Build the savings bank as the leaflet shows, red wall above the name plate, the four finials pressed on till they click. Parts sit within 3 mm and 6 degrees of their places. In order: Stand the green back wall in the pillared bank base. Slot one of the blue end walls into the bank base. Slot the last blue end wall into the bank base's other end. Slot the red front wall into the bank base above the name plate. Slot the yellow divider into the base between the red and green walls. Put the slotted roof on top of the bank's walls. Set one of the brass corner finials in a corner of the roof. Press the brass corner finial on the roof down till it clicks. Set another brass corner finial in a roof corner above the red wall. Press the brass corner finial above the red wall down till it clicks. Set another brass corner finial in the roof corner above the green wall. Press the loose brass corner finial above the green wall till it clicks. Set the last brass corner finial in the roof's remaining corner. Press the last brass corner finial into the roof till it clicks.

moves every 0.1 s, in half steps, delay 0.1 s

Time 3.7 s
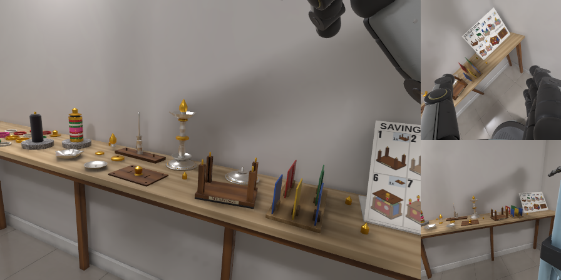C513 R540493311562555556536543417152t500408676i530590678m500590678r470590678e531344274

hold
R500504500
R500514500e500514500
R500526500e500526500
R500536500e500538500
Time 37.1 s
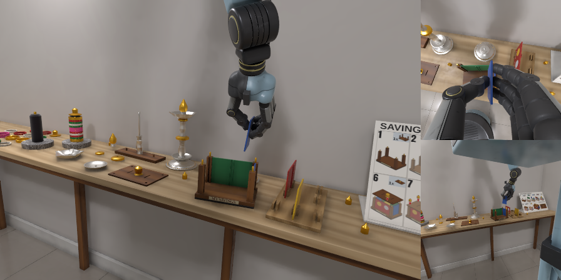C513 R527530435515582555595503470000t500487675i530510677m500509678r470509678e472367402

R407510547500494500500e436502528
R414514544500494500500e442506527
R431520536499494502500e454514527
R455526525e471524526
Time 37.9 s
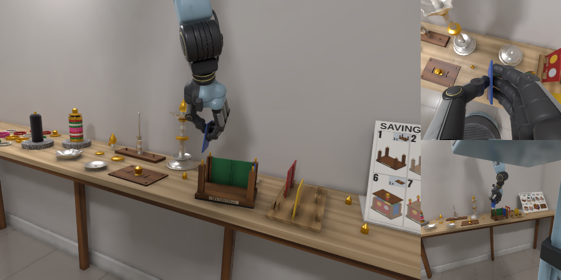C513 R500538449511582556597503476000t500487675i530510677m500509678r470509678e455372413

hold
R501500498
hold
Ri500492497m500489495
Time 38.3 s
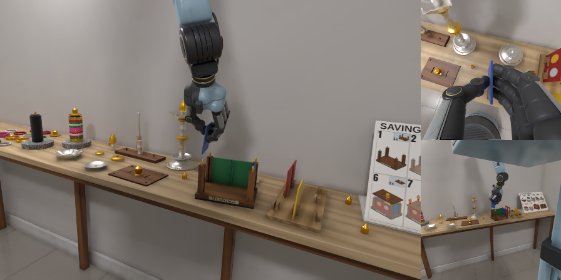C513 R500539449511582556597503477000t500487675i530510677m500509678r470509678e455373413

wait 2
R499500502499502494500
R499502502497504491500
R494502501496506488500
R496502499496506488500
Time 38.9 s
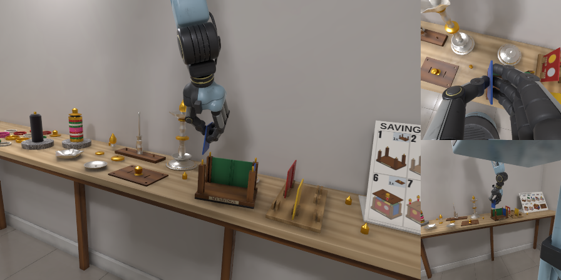C513 R500539449515582554597499475000t500487675i530510678m500509678r470509678e449373415

R497502501497506491500
R500500500497504493500
hold
R499500502499500497500
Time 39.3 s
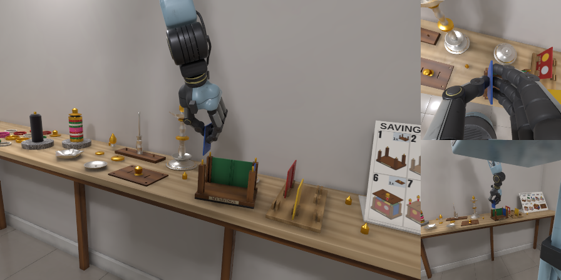C513 R500539449522583552596493472000t500487675i530510678m500509678r470509678e443374417

R500500500
hold
hold
hold
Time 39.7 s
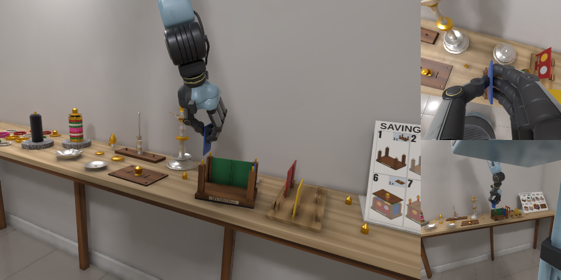C513 R500540449523582552596492472000t500487675i530510678m500509678r470509678e442375418

R499510502
R498520503
R499524502
R498524499e493528514
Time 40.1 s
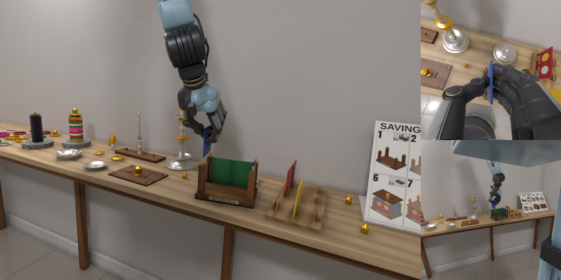C513 R499542449523582552596492472000t500487675i530510678m500509678r470509678e442377419

R499524497e493528514
R500522500e498524511
R500522500e501524510
R500528500
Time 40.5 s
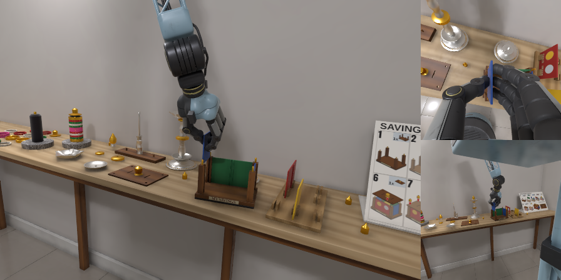C513 R499547449523583552596492472000t500487675i530510678m500509678r470509678e441382421

R499540502
R500552500
R500556500
R500556500e499560521
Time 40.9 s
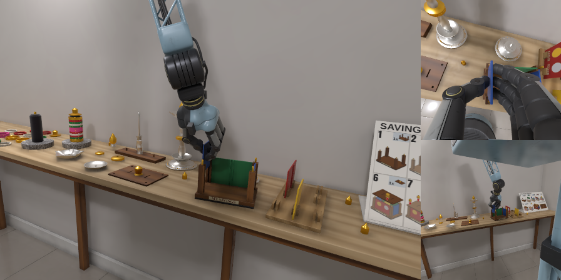C513 R499555449523583552596492472000t500487675i530510678m500509678r470509678e442391425

R500550500
R500540500
R500528500
R500520500
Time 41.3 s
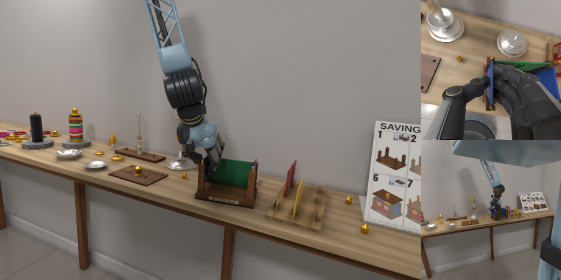C513 R499566449523582552596492472000t500487675i530510678m500509678r470509678e443402428

R500510500
hold
hold
Rt500508497i500496499m500494498r500496499
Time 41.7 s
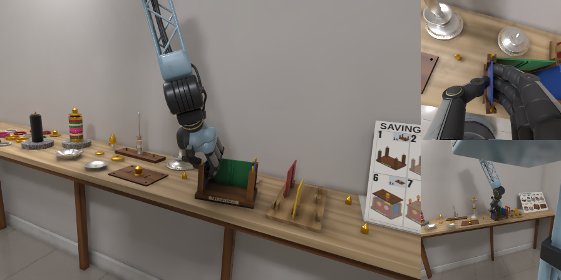C513 R499569449523582552596492472000t500487675i530510678m500509678r470509678e443404429

R499498502t500501500i500500501m500499500r500499500
Rt500499500i500501500m500501500r500501500
hold
Rt500499499i500501499m500501499r500501499
Ri500501499r500501499
Rt500496500i500505500m500505500r500505500
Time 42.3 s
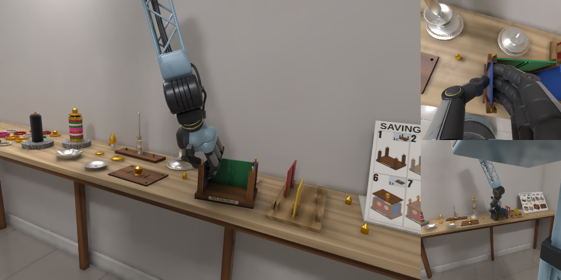C513 R499569449523582552596492472002t500485675i530512678m500511678r470510678e443404429

Rt500495500i500505500m500504500r500504500
Rt500496500i500505500m500504500r500504500
R501498498t500498500i500502500m500503500r500503500
R501484498i500502500m500503500r500504500
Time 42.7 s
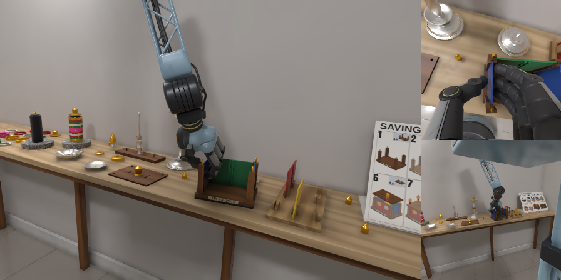C513 R499569449523582552596492472010t500481675i530517678m500515678r470514677e443404429

R500468500t500499501r500503501e492472495
R500454500
R500446500m500501500
R506444499497502498500
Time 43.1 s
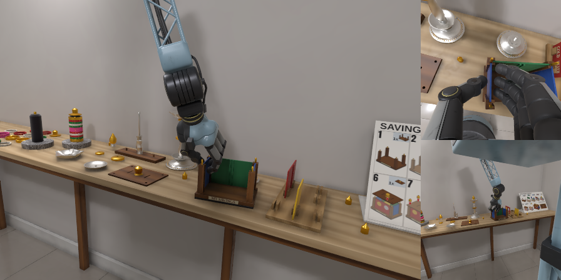C513 R499562449523582552596492472014t500480675i530518678m500517678r470518678e442398427

R515444503491504496500
R533454507480508494500e485442479
R554468512471510490500
R567480515466512490500
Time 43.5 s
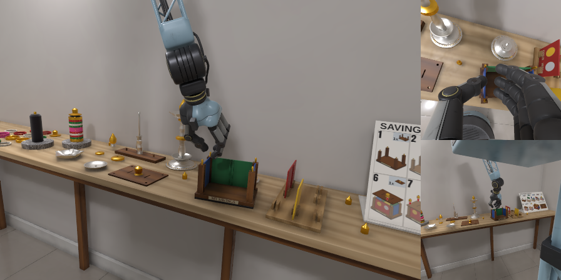C513 R503551450527585545594487469015t500480676i530518678m500518678r470518678e441385423

R572486514466514490500
R582490513466514490500
R588492515467514493500
R596494517469514496500
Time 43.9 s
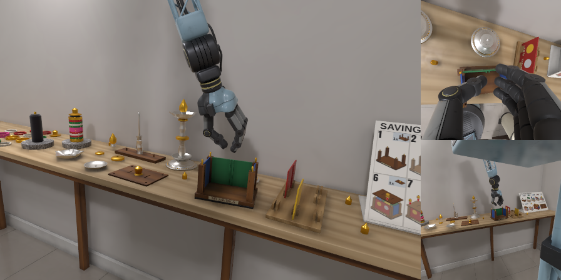C513 R519548452536591520590472466015t500480676i530518678m500518678r470518678e446381420

R600496515474514500500e604522477
R604500513480512506500e607534475
R606502514487510513500e608540470
R607504512492510519500e610546464
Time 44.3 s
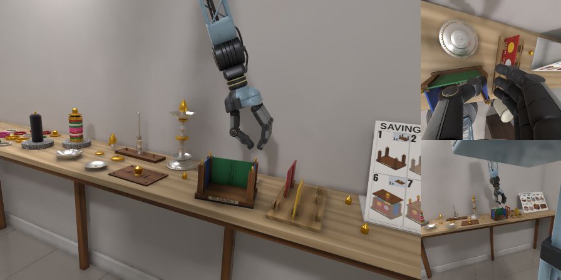C513 R540547455537593498586465463015t500480676i530518678m500518678r470518678e468385415

R608508511499510523500e609554461
R599512510502508525500e605560456
R589516510507506526500e604566451
R568522506507504522500
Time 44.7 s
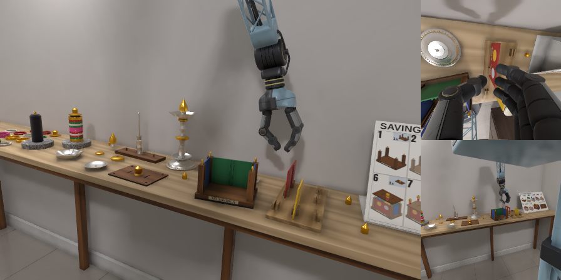C513 R562549458520598493588479458015t500480676i530518678m500518678r470518678e492397407

R546528503506504516500
R519528503
R506522502
R500512500
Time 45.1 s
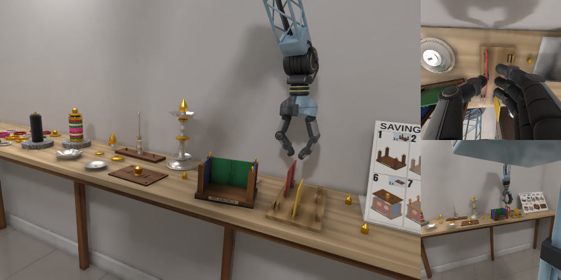C513 R573554459508600496589491455015t500480676i530518678m500518678r470518678e505409400

hold
hold
hold
hold
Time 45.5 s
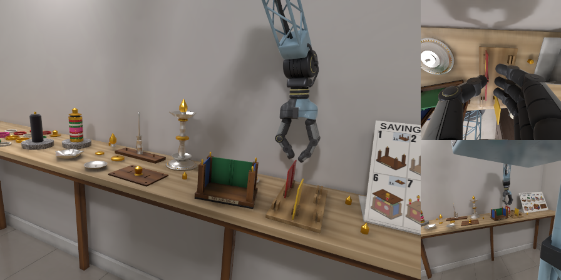C513 R573556459508600496589491455015t500480676i530518678m500518678r470518678e505410400

hold
R494514501
R490528505
R492540505
R496544502
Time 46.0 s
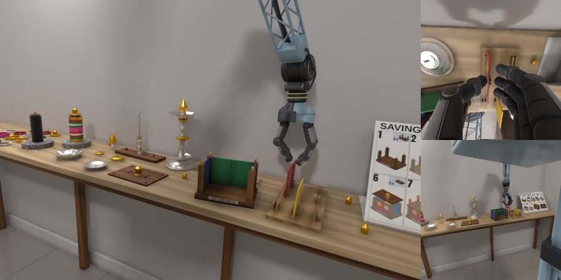C513 R571560460508600496589491455015t500480676i530518678m500518678r470518678e505413401

R498538499
R498526499
R500510500
R500504500
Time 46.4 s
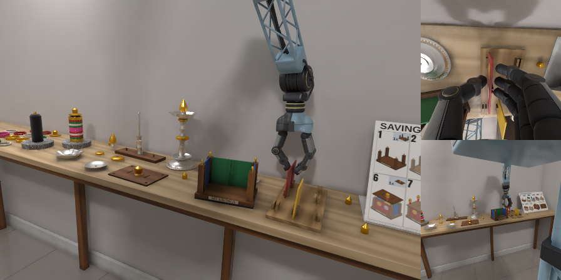C513 R571567460508600496589491455015t500480676i530518678m500518678r470518678e505419402

hold
hold
Rt500502500i500499500m500499500r500498500
Rt500505500i500496500m500495500r500494500
hold
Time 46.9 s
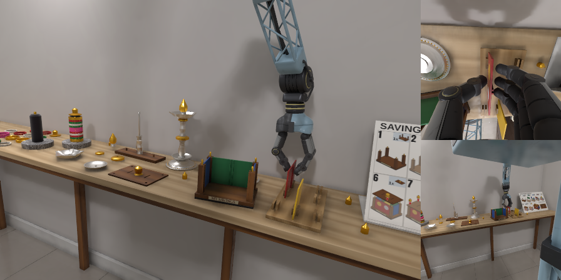C513 R571567460508600496589491455014t500481676i530518678m500518678r470517678e505420402

Rt500505500i500496500m500495500r500494499
Rt500505500i500496500m500495500r500494499
Rt500505500i500496500m500495500r500495500
Rt500499500i500496500m500495500r500500501
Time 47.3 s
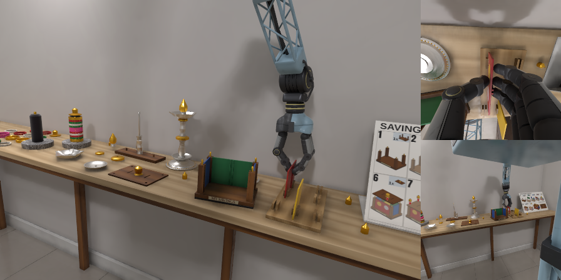C513 R571567460508600496589491455002t500486676i530512678m500511678r470511678e505420402

Rt500499500i500496500m500499500r500501500
Ri500496500
Rt500506498i500499499m500498499r500496498
Rt500513495i500497498m500494497r500492497
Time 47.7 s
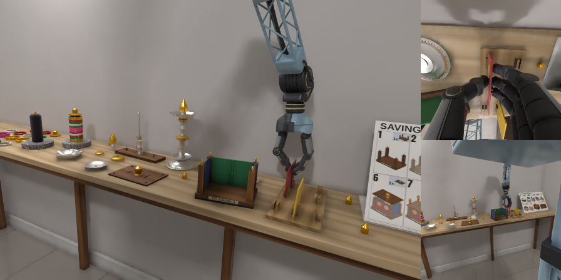C513 R571567460508600496589491455002t500484676i530510678m500510678r470511678e505420402

Rt500519491i500494496m500490496r500489496
R500496500t500519491i500491497m500489496r500489496
R500484500i500491497
R498468499500498500500
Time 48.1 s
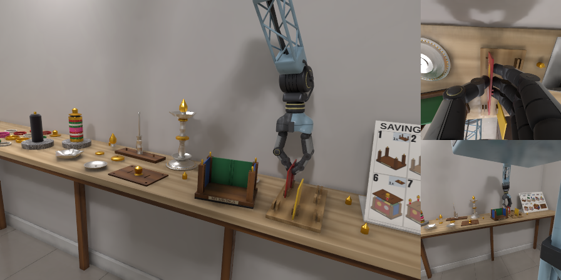C513 R571566460508600496589491455000t500487675i530509677m500509678r470509678e505420402

R498448499499492502500
R496434499499484502500
R489428495500474500500
R479426491500466500500
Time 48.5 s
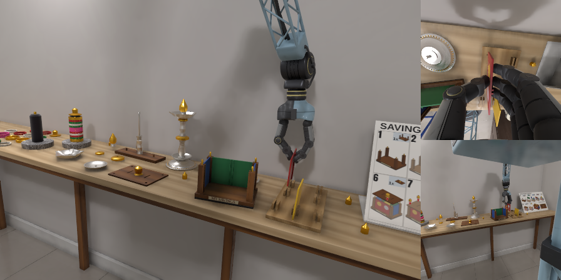C513 R571555459508600497593491463000t500487676i530509677m500509678r470509678e505411401

R472432489499464502500e499424473
R467444485499466502500
R462454485499464502500
R456462483499464502500
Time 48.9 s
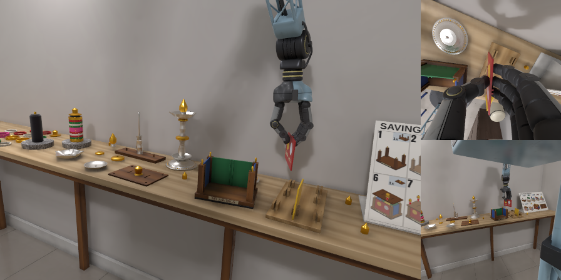C513 R563540456509600499599491493000t500487676i530509677m500509678r470509678e503390394

R454468482500464500500
R454474482499466502500
R455478480499466502500
R454482482499464502500
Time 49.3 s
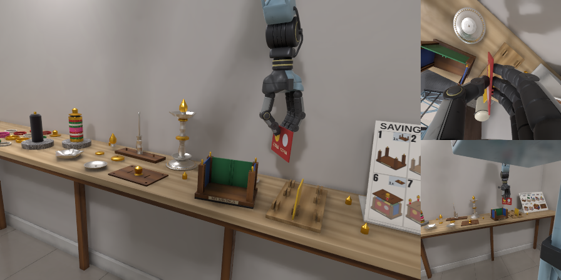C513 R555535453509600501598491516000t500487676i530509677m500509678r470509678e501381391

R453486481499464502500
R453488481499464502500
R453490481502464501500
R454492482502466501500
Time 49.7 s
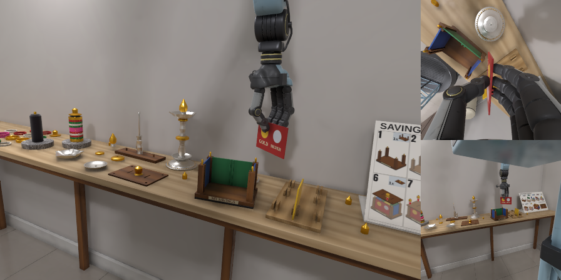C513 R544532449508600504590491542000t500487676i530509677m500509678r470509678e500373386

R453494481499466502500
R453494481499464502500
R452494483500464500500e503480478
R454496479500466500500e503482481
